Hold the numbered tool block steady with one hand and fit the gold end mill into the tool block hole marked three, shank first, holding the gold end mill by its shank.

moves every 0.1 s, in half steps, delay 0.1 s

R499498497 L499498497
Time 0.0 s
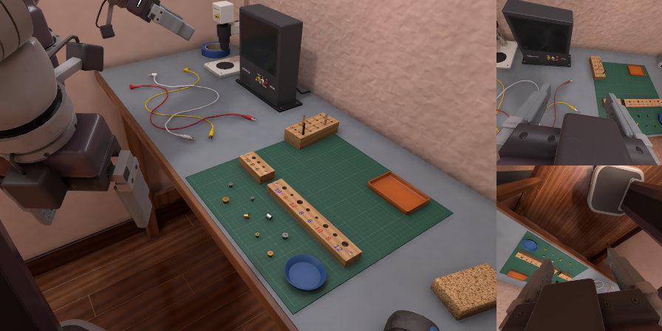C538 R459572322505596526400504506094e411464307 L466566460576559527537494407094e417465431

L505502498
L513506495499498502500
R498500499 L528514494498496504500
L543524490499496506500
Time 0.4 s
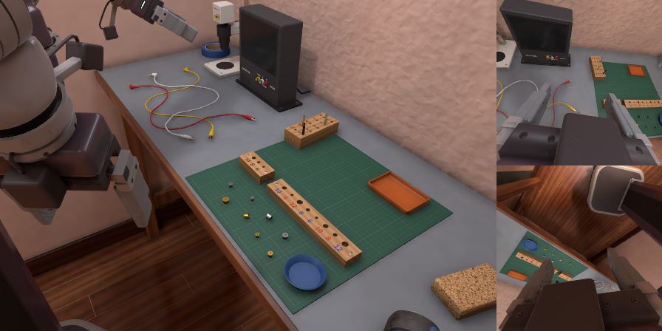C538 R459572322505596526400504506094e411464307 L469568460575560527539494408094e421466432

L560532487498496508500
L572540485497494510496
L581544485497492510500
L586548485496492512500
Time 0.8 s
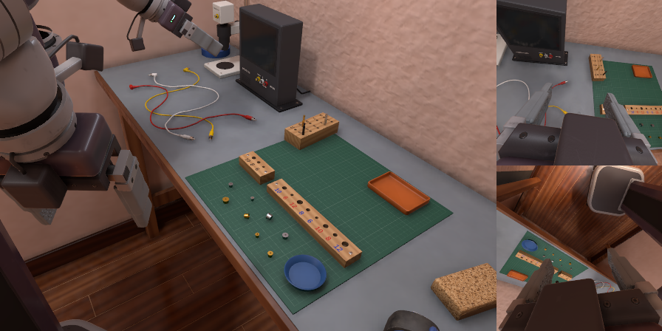C538 R459572322505596526400504506094e411464307 L484576457570566529543495410090e435471430

L587548483496492512500
L587548483497490510497
L587548483497490510500
L587550483496492512500
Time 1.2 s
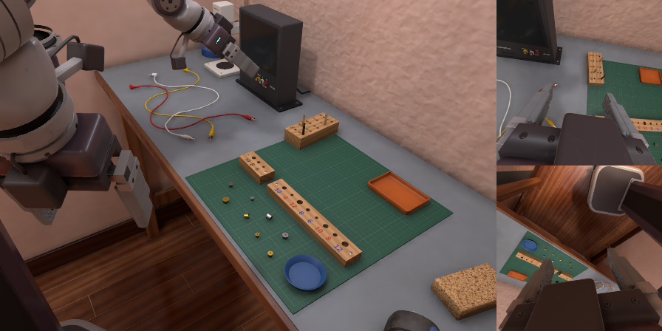C538 R459572322505596526400504506094e411464307 L504587453562572532549496413087e453480425

L580558482496492512500
L574566485497492510500
L564570487497492510500
L555572489497492510500
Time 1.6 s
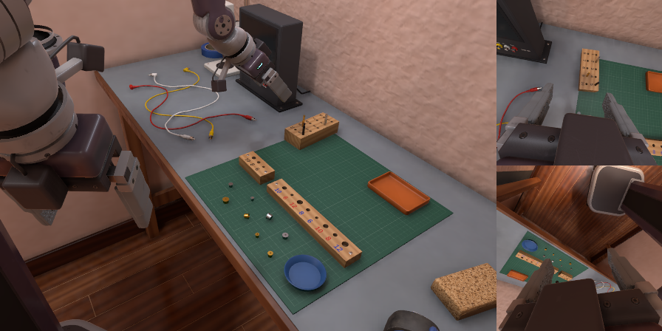C538 R459572322505596526400504506094e411464307 L521601450554577534555498416087e467493421

L543566490496492507500
L533554492497494505500
L523538494498496504500
L513524495
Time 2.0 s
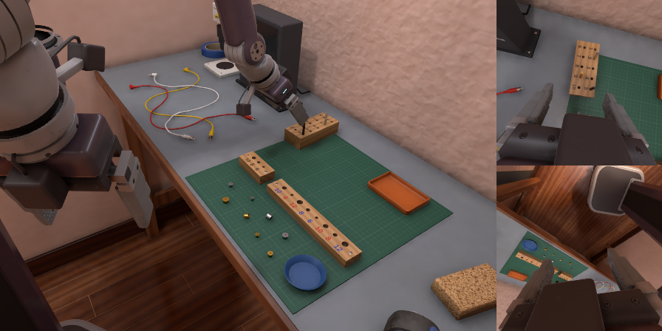C538 R459572322505596526400504506094e411464307 L529614448548581535559500419087e475504420

L505512498500498500500
L501504498
hold
hold
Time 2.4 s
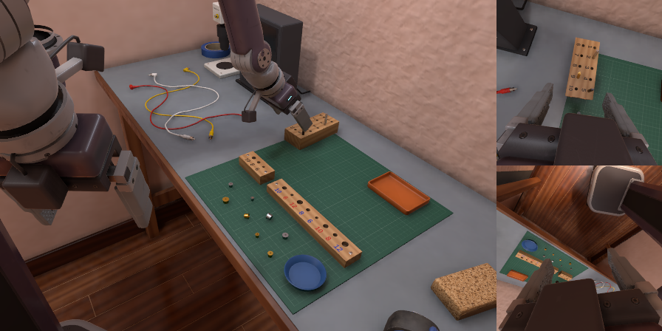C538 R459572322505596526400504506094e411464307 L530616448548581535560500420087e476506419

hold
hold
hold
L496494500
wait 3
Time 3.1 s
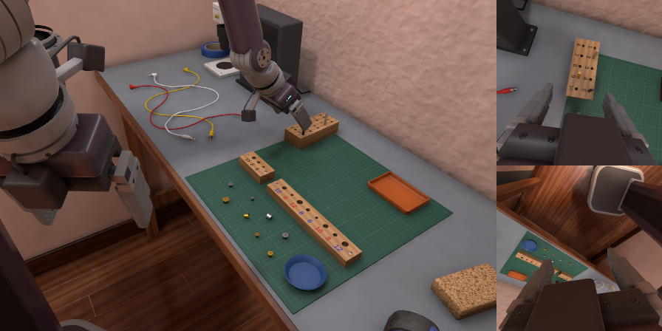C538 R459572322505596526400504506094e411464307 L530615448548581535560500420087e476506419

L506510501
L516528504
L524546510
L528552516
L522546515499500497500
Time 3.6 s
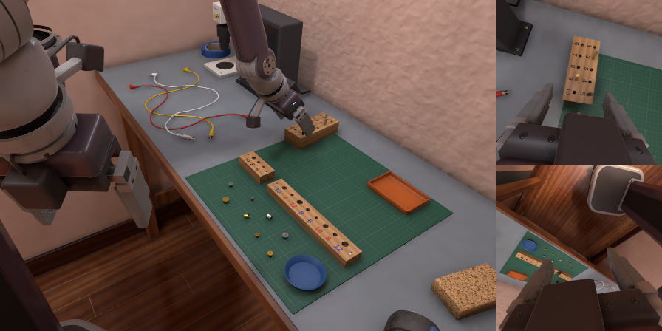C538 R459572322505596526400504506094e411464307 L534623450547581535560500420087e479516421

L511530510
L504510504
hold
hold
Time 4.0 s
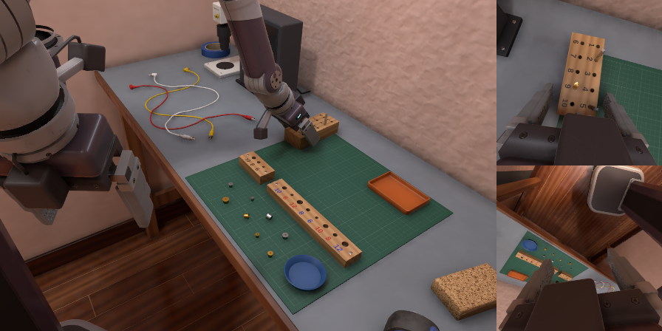C538 R459572322505596526400504506094e411464307 L537629452548581534560499420087e479521421

L498498499500500500460
L498498499500500500460
L497498501500500500460
L496498498500500500490
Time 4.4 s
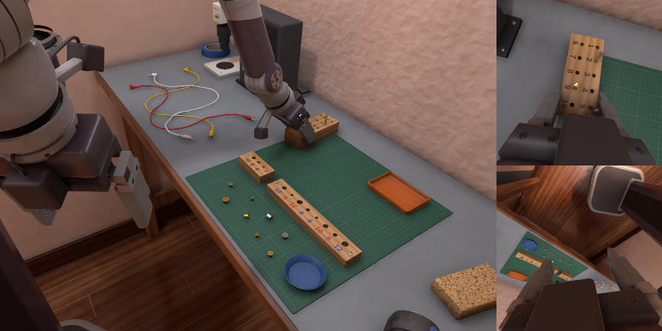C538 R459572322505596526400504506094e411464307 L537629452548581534560499420059e479521422

L496498498500500500490
L496498498500500500490
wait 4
R501500503501494498500 L498492499
R503502508500484496493 L498484499
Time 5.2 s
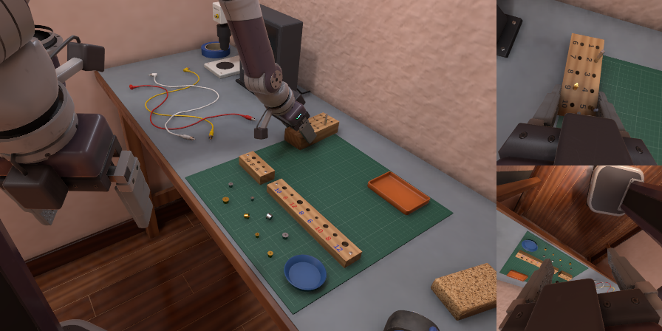C538 R459572322505596526400504506094e412464307 L537629452548581534560499420059e479521421

R508502515499474493500 L498472499
R513504520501466489491 L498464499
R516506526500454487500 L497450501501506498500
R521506530500444482492 L496436498501512498500
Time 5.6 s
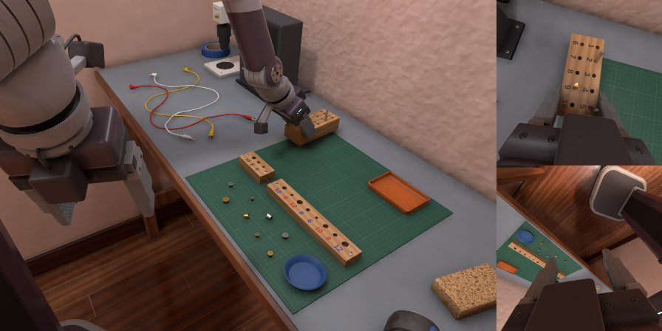C538 R462573326505596527402510484079e414466309 L537624451548581534559499419059e478514422

R522508536500440482500 L488426483500522500500
R524510537500438482492 L479428461500530500500
R524508537501438480500 L472452435501538498500
R524508537502438479492 L466478416501544498500
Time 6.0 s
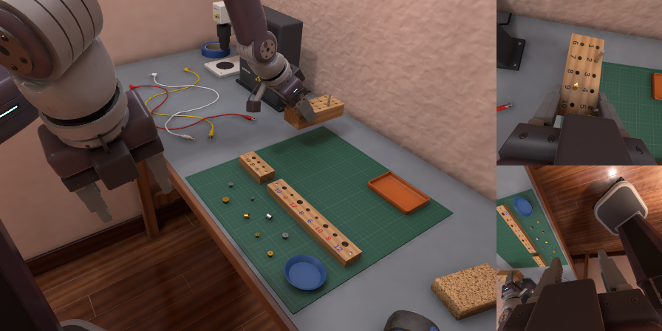C538 R468575334505596528421521443063e418470313 L534610446554581525544499410059e472501420

R526508537502438479500 L463492408500550500500
R526508537499438479491 L465496409498554499500
R526508537499438479500 L464498411498556499500
R526508537502436479492 L459498412498558499500
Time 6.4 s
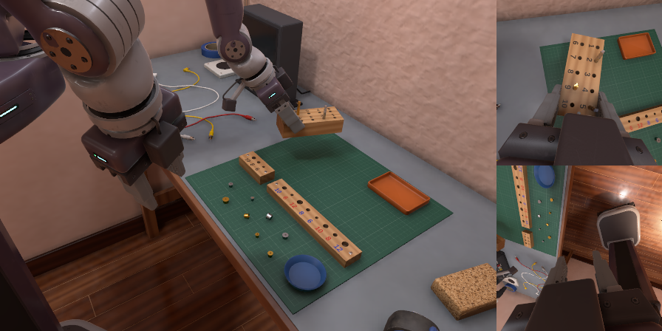C538 R474578342505595530458529414046e423475317 L526608428559580505508500400059e470497418

R524508537502438479500 L455496415498560499500
R524508537500438478492 L454496417498560499500
R524510537500438478500 L451498418500558500500
R526510537500438478492 L449498419500556500500
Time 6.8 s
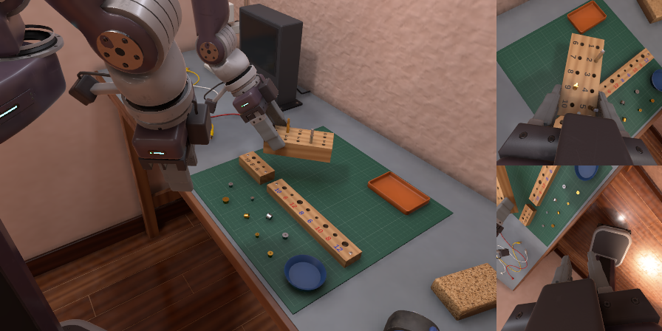C538 R480580350505595532507531405030e427480320 L517609411555581480465500406059e469495417

R526510537501438476500 L447496418498554499500
R525512535501438476493 L445496421498550499500
R523514534501440476500 L443496427498544499500
R525514535501440476500 L444496432498536499500
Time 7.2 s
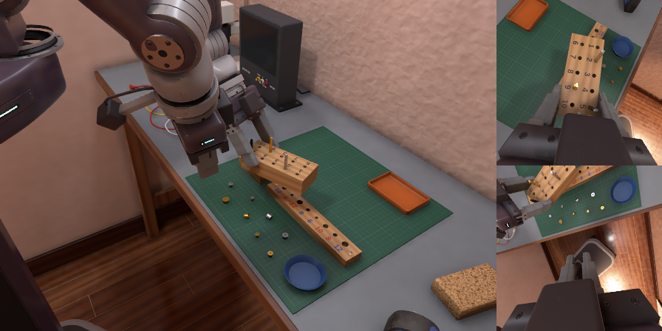C538 R486583358505594533553526419015e431487324 L505609395544581461433501426059e469494414

R524514537501438476500 L451496442500528500500
R522514536500440478500 L461496454500520500500
R522514533500444478500 L471498468498514499500
R521514530500446478500 L479498479498508499500
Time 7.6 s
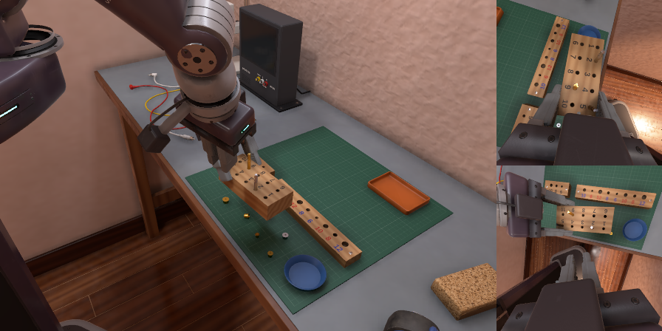C538 R492586366505593535586514451015e435494328 L496609384536581454421500439059e469493410

R516512526501454480500 L488496488
R513508520501466485500
R510504512501478489500
R505502507501486494500
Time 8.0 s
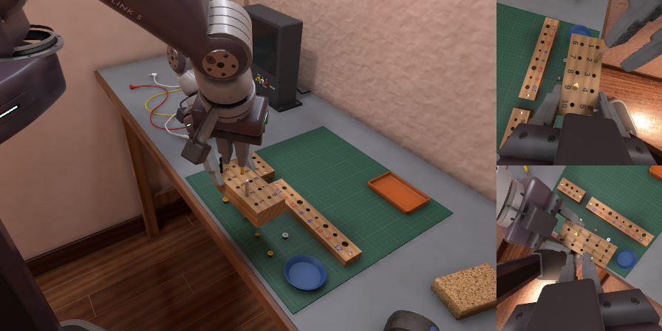C538 R496589371505593536598502480015e437500330 L495609382535581453419500441059e469493409

R501500503502492496500
hold
R496498498
hold
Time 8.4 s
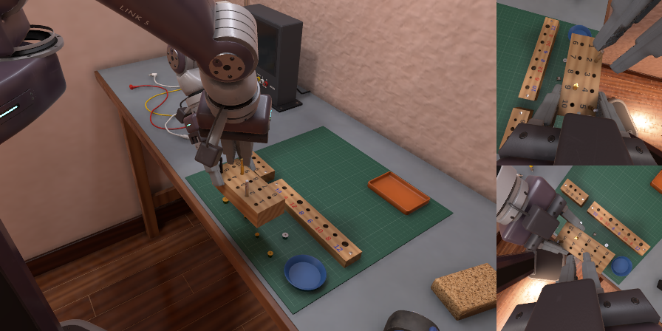C538 R497589372505593537599500486015e437500331 L495609382535581453419500441059e469493409

hold
hold
R496496498
R495496497
hold
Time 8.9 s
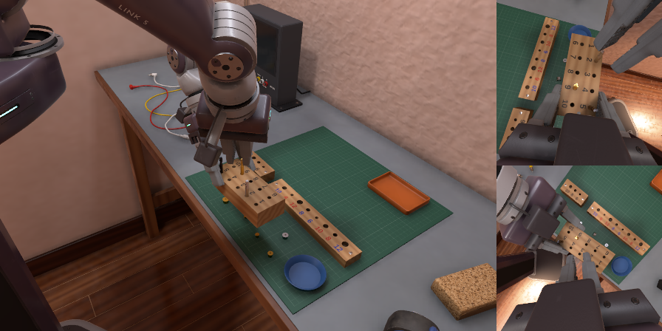C538 R496589372505593537599500485015e437500330 L495609382535581453419500441059e469493409

hold
hold
R496504507
R497512519
R499522529
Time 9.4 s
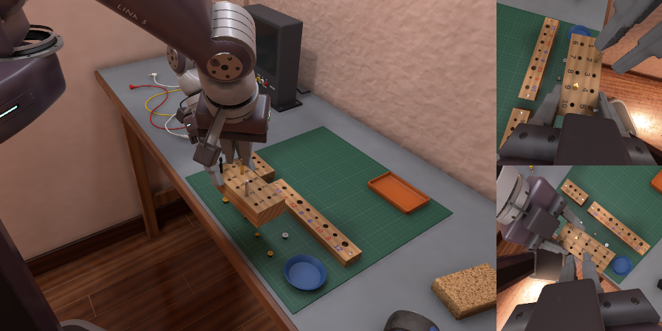C538 R496590373505593537599500485015e437501332 L495609382535581453419500441059e469493409

R501532534
R501542525
R498546513501500498500
R496536503
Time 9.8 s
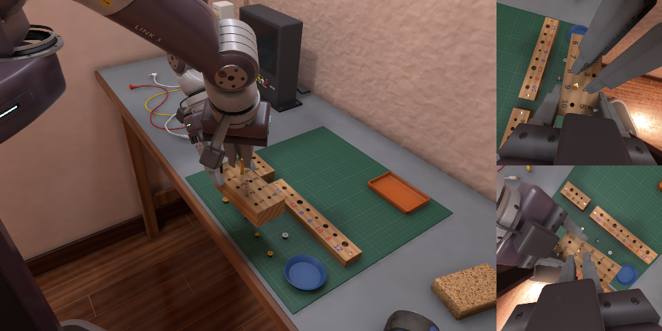C538 R497598379505593537599501485015e439509335 L495609382535581453419500441059e469493409

R496522498
hold
R496502498
hold
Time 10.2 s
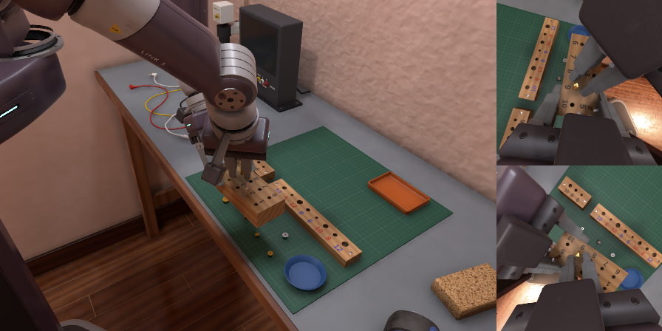C538 R497602379506593537599500485015e439512335 L495609382535581453419500441059e469493409

hold
R498502499
R498506499
R496506498
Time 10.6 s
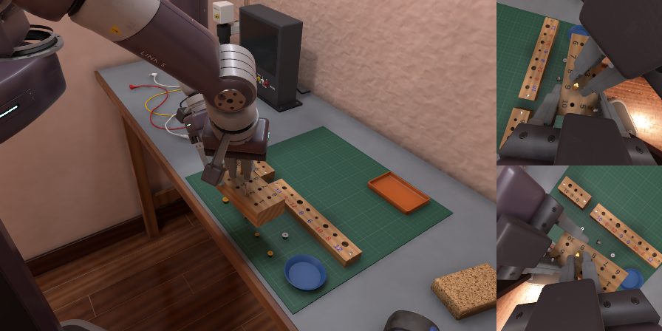C538 R497603379505593537599500485015e440513335 L495609382535581453419500441059e469493409

R496504498
hold
R498500499
R498498499499500497493
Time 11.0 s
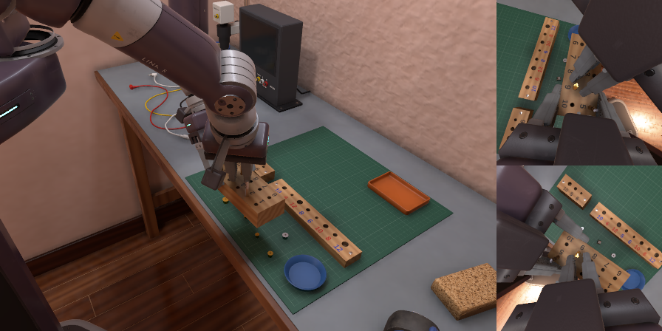C538 R497604379506593537599500485015e440513335 L495609382535581453419500441059e469493409

hold
R496498498500500500500
R496498498500500500497
hold
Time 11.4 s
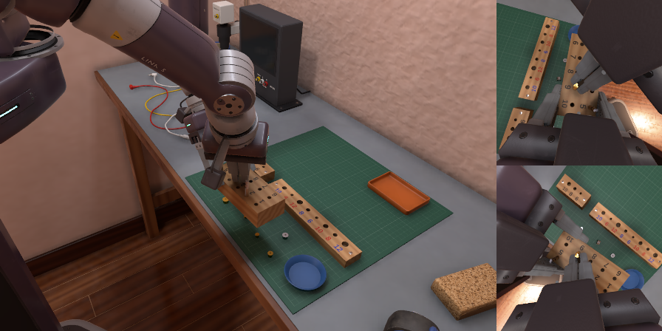C538 R497604379506593537599499485005e440513335 L495609382535581453419500441059e469493409

R496498498500500500503
hold
R498498499500502500497
hold
